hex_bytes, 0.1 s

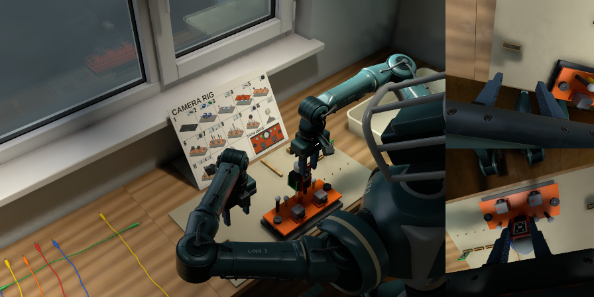R 199 966 1013, 0 100 0, -80 0 -61, 33. L -14 1027 894, 0 100 0, 79 0 61, 58. Base. Camera 1188, -3 65 76, 100 5 0

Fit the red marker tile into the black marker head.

800800820800800800C6280080080080080080079F800800800
